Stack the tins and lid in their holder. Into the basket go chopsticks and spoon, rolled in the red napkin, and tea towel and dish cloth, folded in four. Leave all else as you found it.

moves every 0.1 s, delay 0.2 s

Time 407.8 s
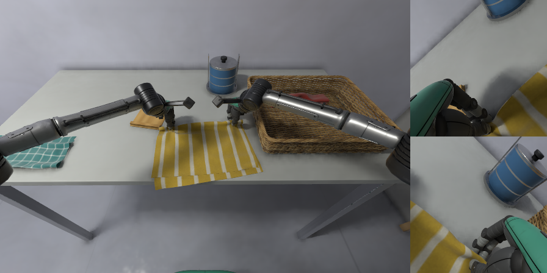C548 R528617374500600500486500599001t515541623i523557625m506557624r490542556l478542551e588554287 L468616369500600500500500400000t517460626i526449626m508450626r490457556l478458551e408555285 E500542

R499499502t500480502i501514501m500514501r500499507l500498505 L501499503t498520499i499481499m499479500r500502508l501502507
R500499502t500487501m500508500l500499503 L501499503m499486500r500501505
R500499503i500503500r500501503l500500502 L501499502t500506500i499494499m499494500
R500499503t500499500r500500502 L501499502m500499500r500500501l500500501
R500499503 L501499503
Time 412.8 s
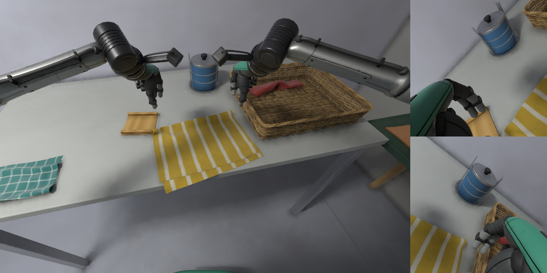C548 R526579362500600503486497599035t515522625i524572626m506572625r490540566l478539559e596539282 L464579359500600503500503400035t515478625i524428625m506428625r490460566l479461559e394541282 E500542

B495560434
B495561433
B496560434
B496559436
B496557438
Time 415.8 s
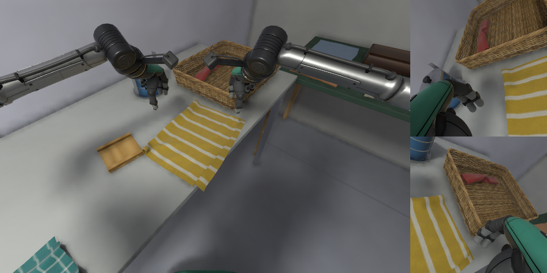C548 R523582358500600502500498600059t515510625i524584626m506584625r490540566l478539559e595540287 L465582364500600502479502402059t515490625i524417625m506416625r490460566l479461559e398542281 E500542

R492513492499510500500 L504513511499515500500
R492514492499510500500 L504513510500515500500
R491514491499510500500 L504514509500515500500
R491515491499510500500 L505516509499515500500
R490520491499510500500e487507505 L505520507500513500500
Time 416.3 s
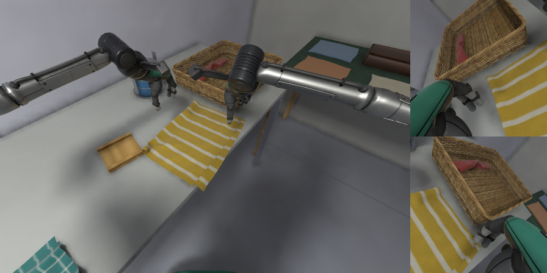C548 R519589354500600501520499598059t515510625i524584626m506584625r490540566l478539559e589544289 L468589370500600501452501412060t515491625i524416625m506416625r490460566l479461559e402545284 E500542

R489526491500509500500e485509505 L505525506500511500500
R489529492500508500500 L504529504500509500500
R489528492500506500500 L504528502500507500500
R491523494500504500500 L503523501500505500500
R494517496500503500500 L502516501501503500500
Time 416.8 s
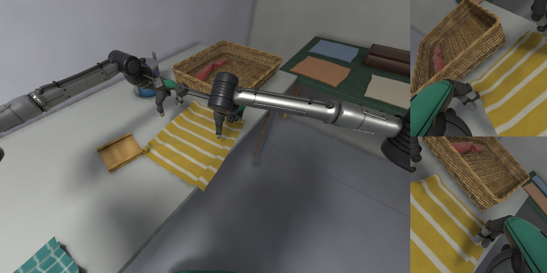C548 R514602350500600500536500593059t515510625i524584626m506584625r490540566l478539559e582550291 L470602374500600500434500424060t515491625i524416625m506416625r490460566l479461559e408551286 E500542

R497509497500502500500 L501509500
hold
L500500499500500500500
hold
R500500500
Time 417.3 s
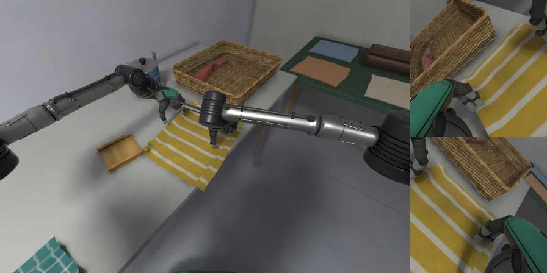C548 R511608348500600500540500592059t515510625i524584626m506584625r490540566l478539559e580553291 L471608374500600500432500427060t515491625i524416625m506416625r490460566l479461559e410553286 E500542

R500502500 L500502500
R501506500 L501505500e501498501
R501509500 L501508499
R501511500 L501510499
R501512500 L501512499
R502513500 L501513499
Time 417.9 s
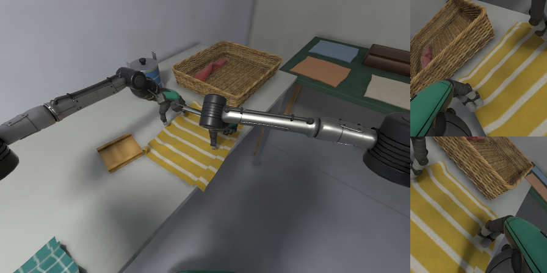C548 R512611348500600500540500592059t515510625i524584626m506584625r490540566l478539559e580554291 L471611374500600500432500427060t515491625i524416625m506416625r490460566l479461559e410554286 E500542

R502512500 L501512499
R501510500 L501509499
R501506500 L500506499
R500504500 L500505499
R500503500
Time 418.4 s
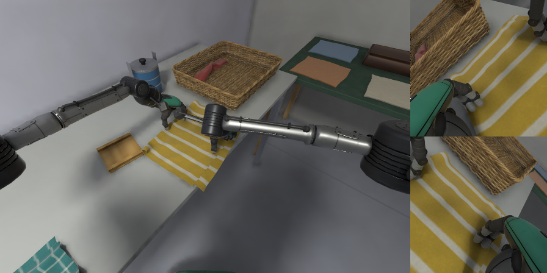C548 R512618348500600500540500592059t515510625i524584626m506584625r490540566l478539559e579557290 L472617374500600500432500427060t515491625i524416625m506416625r490460566l479461559e411556286 E500542

hold
Li500499500m500499500
Rm500501501 Lt500500499
Rt500504500i500498500m500498501 Lt500498499i500503500m500503500
Rt500510500i500493500m500492501 Lt500492500i500509500m500508500
Rt500512500i500489500m500488500 L500503500t500487500i500512500m500512500
R500503499t500511500i500488500m500488500 Lt500488500i500512500m500512500
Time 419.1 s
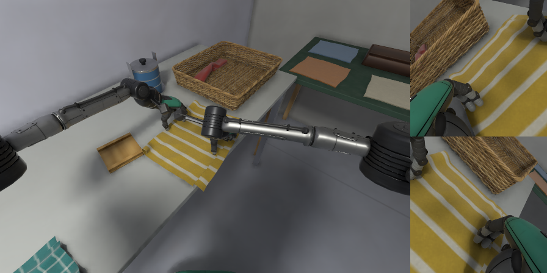C548 R512618349500600501540499592058t515511625i524583626m506583625r490540566l478539559e579557290 L472617374500600501432501427058t515490624i524417625m506417625r490460566l479461559e411556286 E500542

Rt500511500i500488500m500488500 Lt500490500i500512500m500512500
Rt500509500i500494500m500495500 Lt500492500i500505500m500505500
Rt500504500i500495500m500495500 Lt500498500i500505500m500504500
Rm500499500 Lt500497500
Rt501505499i500495499m500496499r500500499l501500500
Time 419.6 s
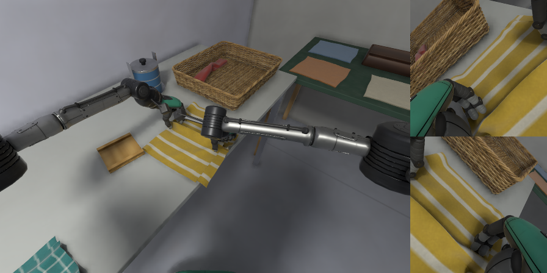C548 R512618349500600500540500592028t514525625i524568626m507568625r490540566l478539559e579557290 L472617374501600501432501427028t515475624i524431626m506432625r490460566l479461559e411556286 E500542

Rt501510497i499493498m500494498r500500497l501500498 Lt501493499i499505499m500503499r500500498l500500499
Rt501510497 Lt501490497i499507498m500505498r500500497l501500497
Rt501506498r500500497l501500497 Lt501491498m500505499
Rt500501500i500499500m499500500r500500497 Lr500500497l501499497
Rt500498501r500500497l500500498 Lr500500497l501500497
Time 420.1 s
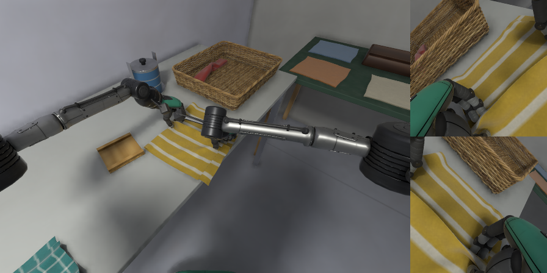C548 R512618349500600500540500592012t515534622i523561624m507561624r490540563l479540557e579557290 L472617374500600501432501427014t516467623i524438624m506438624r490460563l479461557e411556286 E500542

Rt500497501m500501501l500500498 Lt500499500i500501500l500500498
Rt500497501r500501499l500501499 Lt500501501r500500497l500500498
Lt500502501i500500501m500500501r499499498l500499499
Rt500497501i500500501m500501501r500501501l500500501 Lt499503501r499498500l500499500
Rr500500502l500499502 Ll500499501
Rl500499502 Lr500500502l500500502
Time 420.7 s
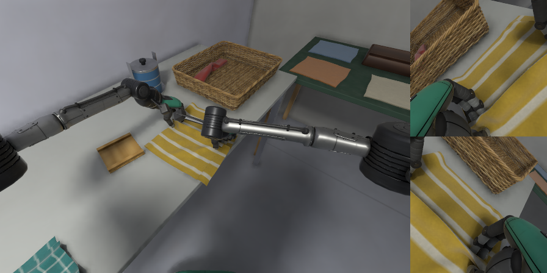C548 R512618349500600501540500592015t515531623i524561625m506562624r491541561l479540555e579557290 L472617374500600501432501427014t515468624i523439625m506439624r490459559l479460554e411556286 E500542

Rr499500502l500500502 Lr500500503l500501502
Lt500501500r500501503l500501502
Rr500500502l500500501 Ll500501502
Lr500500502
Rl501499501 Lt500501500l501500501
Ll501500501
Lr500500501
hold
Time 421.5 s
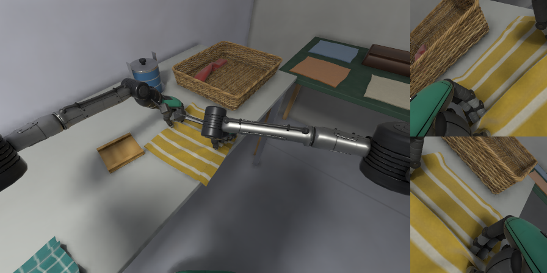C548 R512618349500600501540500592016t515530624i523561625m506562625r490540565l479539558e579557290 L472617374500600501432501427016t515470624i523439625m506439625r490459564l479461558e411556286 E500542

Rt500505499i500497499m500498499 Lt501494499i500503500m500502500
Rt501512497i499494498m500494498r500500498l500501498 Lt501487496i499506498m499506498r500500498l500499498
Rt502519494i498490497m500491497r500500497l500500497 Lt502480494i499509497m499509497r500500497
Rt502516494 Li499508497l501500497
Rt501513495i499492497m499493497r500500497l501501498 Lm500506498r500500497l501499498
Rt500512496r500500497l501501498 Lt501489496i499507498l501499498
Rl501501498 Lt501488496i499508498m500507498r500500497l500500498
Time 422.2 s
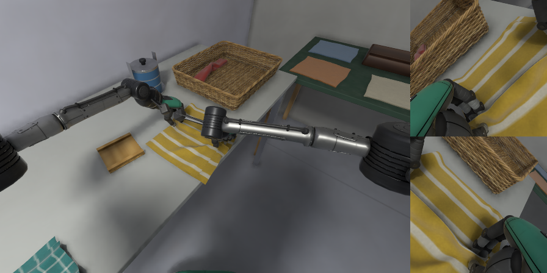C548 R512618349500600500540500592002t517540621i523556624m506557623r490540562l479539556e579557290 L472617374500600501432501427001t516459622i523443624m506443623r490459562l479460556e411556286 E500542

Rt500512496i499492498m500493498r500500497l500500498 Lt501488495m500507497l500500498
Rt500513495l500500498 Lt501487495i498509497r500499497l500500498
Rr499501498 Lm499508497l500499498
Rt500514495i498491497m500492497l500501499
Lt501486495r500499499l500499499
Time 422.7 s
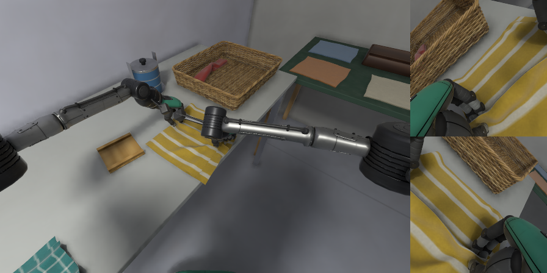C548 R512618349500600500540500592001t517540622i523555625m506556624r491540558l479540552e579557290 L472617374500600501432501427001t516459622i524443624m507444624r490459558l479460552e411556286 E500542

Rr500501499l500501499
Rt500515494i498490496m499491496l500501499 Li499509497r499499499
Rr500501499 Li499510497m500508496r499499499
Rr500502499
Lt501485494
R501500500 L498500500m499509496
R501495499e501494502 L498495500
R500489499t500516494 L499489500i497510496
R500483500 L499483501
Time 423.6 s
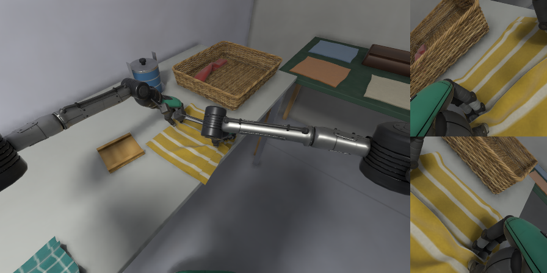C548 R512618349500600500540500592001t517540622i523555625m506556624r490543556l478542551e580556290 L472617374500600500432500427001t516460623i524444625m506444624r490457556l478458551e411556286 E500542

R501480499 L499480501t501484494
R502479499 L499478501
R501480500 L499480501
R501483500 L499483501
R501487500 L499486501
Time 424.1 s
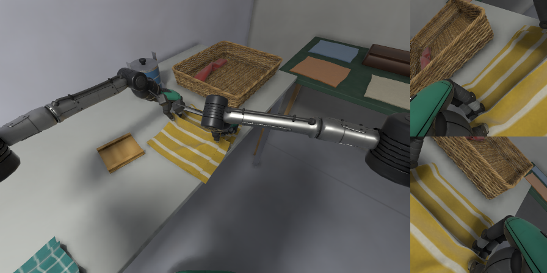C548 R512608348500600500540500592001t517540623i523555625m506556625r490543556l478542551e581552291 L472608374500600500432500427000t516460623i523443625m506445625r490457556l478458551e409552286 E500542

R501491500 L499489501
R501495499
hold
hold
hold
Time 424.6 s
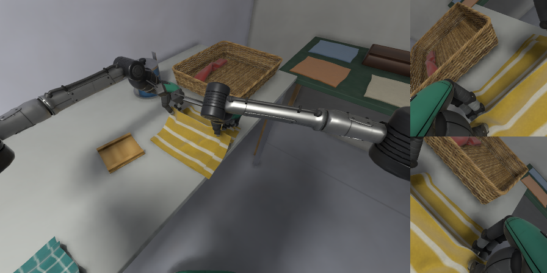C548 R513603348500600500540500592001t517540623i523555625m506556625r490543556l478542551e581551291 L472603374500600500431500427000t516460623i523443625m506445625r490457556l478458551e409551287 E500542

hold
R500491500 L499490500
R500482500e501490503 L499480501
R501473499 L499471501e497486502
R501468499 L499468500e497484503
R500465500 L498464501
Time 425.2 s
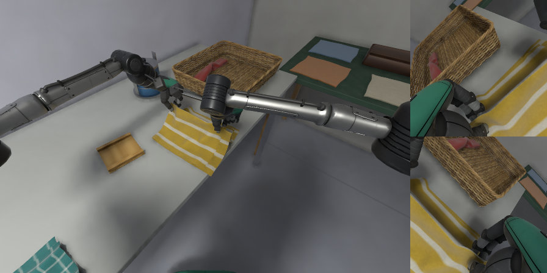C548 R513596348500600500540500592001t517540623i523555625m506556625r490543556l478542551e582547292 L472596374500600500431500427000t516460623i523443625m506445625r490457556l478458551e408548287 E500542

R501467499 L498466500
R501470498500498499500 L499470497500498500500
R502476496500495499500 L498476492500495500500
R504482492501492499500 L498480483501492499500
R506486488502490500500 L497484475502489499500i499511496
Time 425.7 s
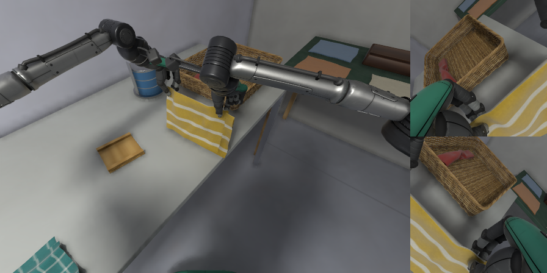C548 R513580347500600500536500593001t517540623i523555625m506556625r490543556l478542551e583541293 L472580372500600500434500425000t516460623i523443625m506445625r490457556l478458551e406541287 E500542

R507488485502488500500 L498487469501488499500
R507490485501487499500 L498489466501488499500e478493483
R508493487501488500500 L500492467501488499500m499510495e481493484
R508495489501488500500 L501495469501487499500
R508497491501488500500 L503496471501487499500
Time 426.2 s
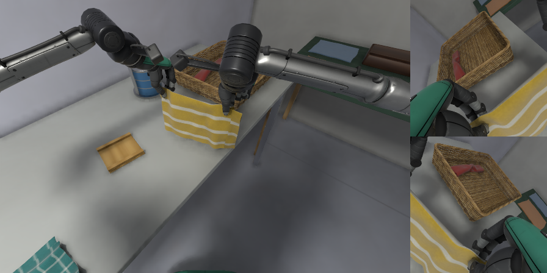C548 R516575341501600504516496599001t517540623i523555625m506556625r490543556l478542551e593539288 L471574357502600504451504413000t516460623i525444625m506444625r490457556l478458551e395539279 E500542

R508498492501488500500 L504497472501488500500
R508498492501488500500 L505498473500488500500
R508498492501488500500e519496486 L505498473500488500500
R507498493501489501500i499489496 L505498476501490500500
R506498494501491501500 L505499480501492500500
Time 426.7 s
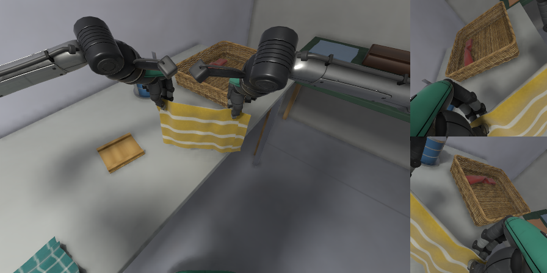C548 R520573336500600506494494600000t518540623i523555625m506556625r490543556l478542551e602538281 L473573342502600506472506404000t516460623i525444625m505445625r490457556l478458551e391538275 E500542

R505499496501493500500 L504499485500493500500
R504500498500495500500m500491496 L502499489500495500500
R502500499 L501499494
hold
Rt499517494
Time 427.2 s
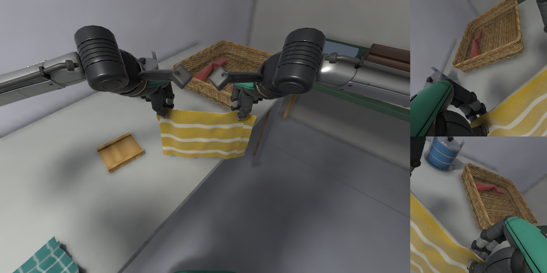C548 R523573335499600507483493598000t518540623i524555625m507555625r490543556l478542551e607538277 L475572335501600508483508402000t516460623i525444625m505445625r490457556l478458551e391539275 E500542

L500500500
Rt499517493i497489496
Rt499517493m499490495
hold
Ri497488495
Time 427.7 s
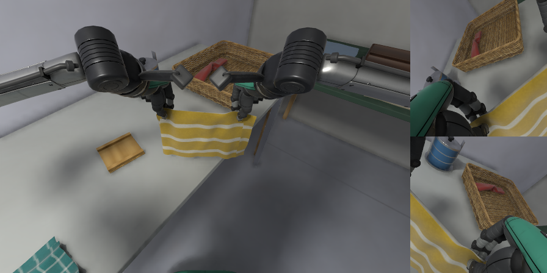C548 R523573334499600507483493598000t518540623i524555626m507555625r490543556l478542551e607538277 L475572335501600507483507402000t516460623i525444625m505445625r490457556l478458551e391539275 E500542

hold
B501496502
B502491506
B502485509
B503480512
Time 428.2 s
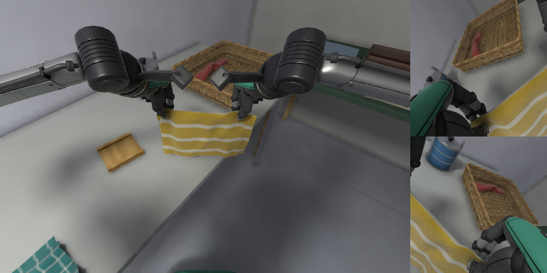C548 R523573334499600507483493598000t518540623i523555626m507555625r490543556l478542551e608538277 L475572335501600507483507402000t516460623i525444625m505445625r490457556l478458551e392539275 E500542

B505475515
B506470519
B507464522
B508460524
B508455527
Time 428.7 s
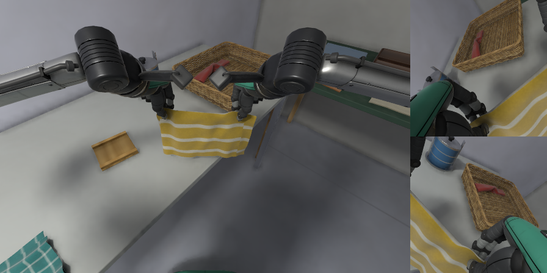C548 R523573334499600507483493598000t518540623i523555626m507555625r490543556l478542551e608538277 L475572335501600507483507402000t516460623i525444625m505445625r490457556l478458551e392539275 E500542

B509451530
B511447532
B512444534
B512440537
B513437539
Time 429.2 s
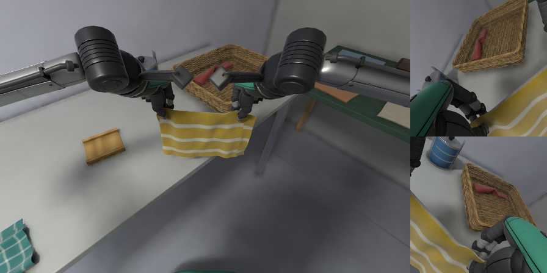C548 R523573335499600507483493598000t519540623i523555626m507555625r490543556l478542551e607538277 L475572335501600507483508402000t516460623i525444625m505445625r490457556l478458551e391539275 E500542

B513434540
B514432541
B514430543
B515429544
R500500501 B515428544
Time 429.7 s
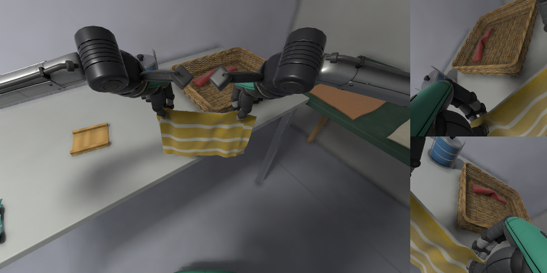C548 R523573335499600507483493598000t519540623i523555626m507555625r490543556l478542551e607538277 L475572335501600507483508402000t516460623i525444625m505445625r490457556l478458551e391539275 E500542

B516427544
B515426545
B515427545
B515427544
B515428543
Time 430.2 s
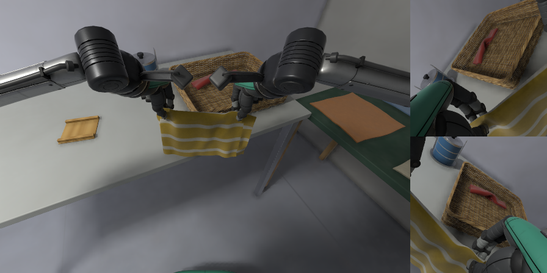C548 R523573335499600507483493598000t519540623i523555626m507554625r490543556l478542551e607538277 L475572335501600507483507402000t516460623i525444625m505445625r490457556l478458551e391539275 E500542

B515430543
B515432542
B514434541
B513436539
B512439537
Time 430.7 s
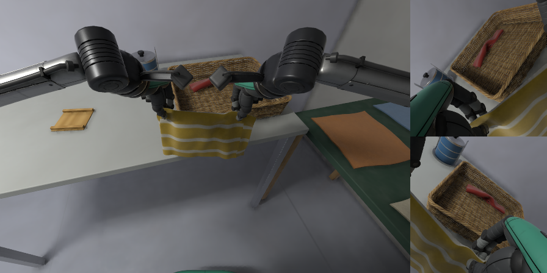C548 R523573335499600507483493598000t519540623i523555626m507554625r490543556l478542551e607538277 L475572335501600507483507402000t516460623i525444625m505445625r490457556l478458551e391539275 E500542

B511442535
B511446533
B510450530
B509454528
B508459525
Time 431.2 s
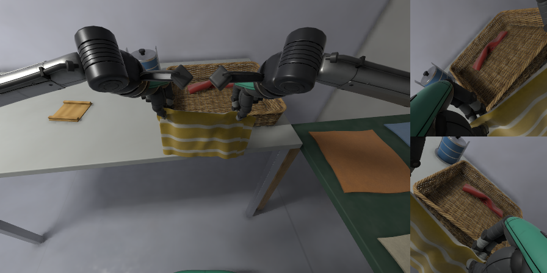C548 R523573335498600507483493598000t519540623i523555626m507554625r490543556l478542551e607538277 L475572335501600507483507402000t516460623i525444625m505445625r490457556l478458551e390539275 E500542

B507463522
B506468519
B505473517
B504479513
B503484510
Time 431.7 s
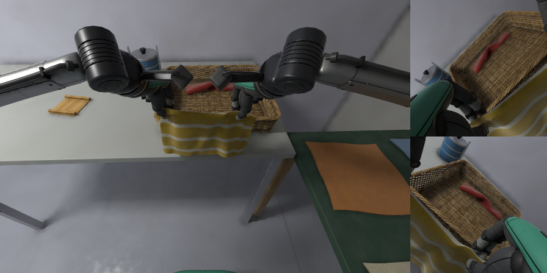C548 R523573334498600507483493598000t519540623i523555626m507554625r490543556l478542551e607538277 L475572335501600507483507402000t516460623i525444625m505445625r490457556l478458551e390539275 E500542

B502489507
hold
hold
hold
hold
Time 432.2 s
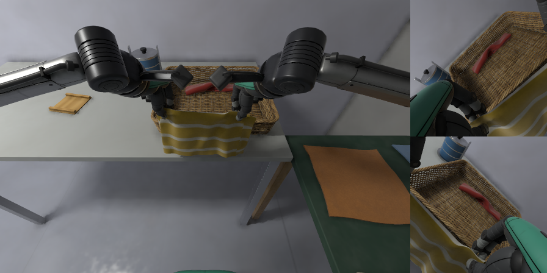C548 R523573334498600507483493598000t519540623i523555626m507554625r490543556l478542551e607538277 L475572335501600507483507402000t516460623i525444625m505445625r490457556l478458551e391539275 E500542

hold
hold
hold
hold
hold
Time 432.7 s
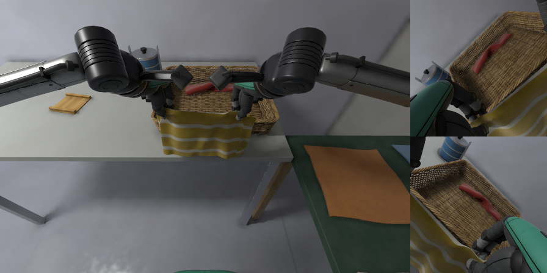C548 R523573334499600507483493598000t519540623i523555626m507554625r490543556l478542551e607538277 L475572335501600507483507402000t516460623i525444625m505445625r490457556l478458551e391539275 E500542

hold
B503500500
B509501500
B516502500
B524502500
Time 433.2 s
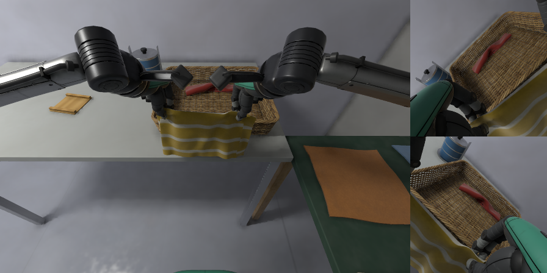C547 R523573335499600507483493598000t519540623i523555626m507554625r490543556l478542551e607538278 L475572335501600508483508402000t516460623i525444625m505445625r490457556l478458551e391539276 E500542

B530503500
B534504500
B536504500
B536503500
B534503499
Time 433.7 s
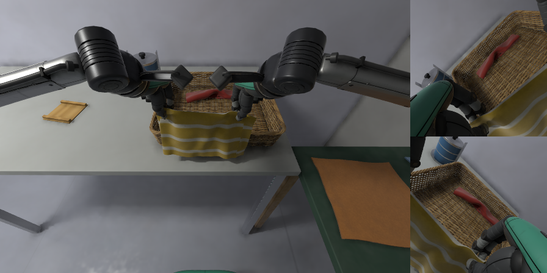C548 R523573334499600507483493598000t519540623i523555626m507554625r490543556l478542551e607538277 L475572334501600507483507402000t516460623i525444625m505445625r490457556l478458551e391539275 E500542

B530503499
B525503500
B519502500
B511501500
hold
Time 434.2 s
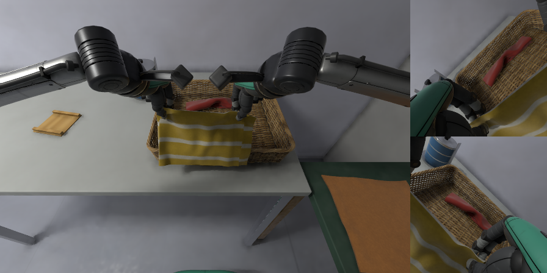C548 R523573334499600506483493598000t519540623i523555626m507554625r490543556l478542551e607538276 L475572334501600507483507402000t516460623i525444625m505445625r490457556l478458551e391538274 E500542

hold
hold
hold
hold
hold
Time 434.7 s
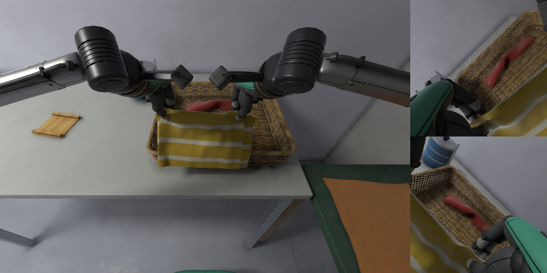C548 R523573335499600507483493598000t519540623i523555626m507554625r490543556l478542551e607538277 L475572335501600507483508402000t516460623i525444625m505445625r490457556l478458551e391539275 E500542

hold
hold
hold
hold
hold
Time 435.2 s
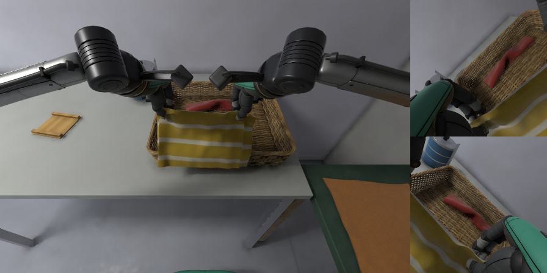C548 R523573335499600507483493598000t519540623i523555626m507554625r490543556l478542551e607538277 L475572335501600507483507402000t516460623i525444625m505445625r490457556l478458551e391539275 E500542

hold
hold
hold
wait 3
R500503503 L500503504
R501507508 L501508508499500500500
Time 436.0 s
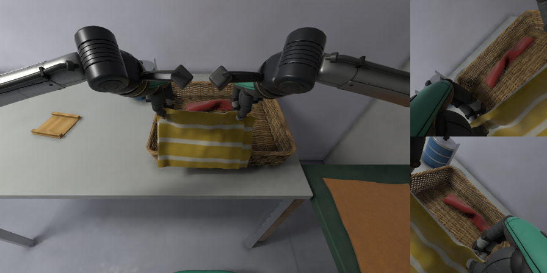C548 R523573334499600507483493598000t519540623i523555626m507554625r490543556l478542551e607538277 L475572335501600507483507402000t516460623i525444625m505445625r490457556l478458551e391539275 E500542

R501512512499500500500 L502512512
R502515515 L502515515499500500500
R502517516499500500500 L501518516499500500500
R502518516499500499500 L501519516499500500500
R501519515499500499500 L501519515499500501500
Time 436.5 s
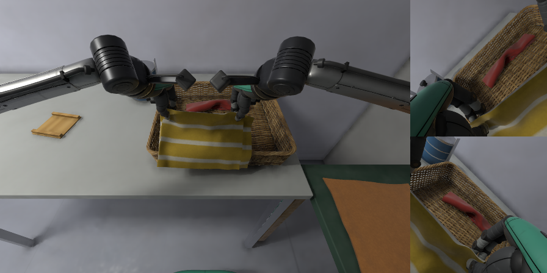C548 R523579341499600505483495598000t519540623i523555626m507554625r490543556l478542551e606541278 L476579341501600505482505402000t516460623i525444625m505445625r490457556l478458551e394541277 E500542

R501520515499500500500 L501519515499500501500
R501521515499500500500 L501520515499500500500
R501520514499500500500 L501521514499500500500
R501520513499500500500 L501521513499500500500
R501521513499500500500e494504504 L501521513499500500500e507505505
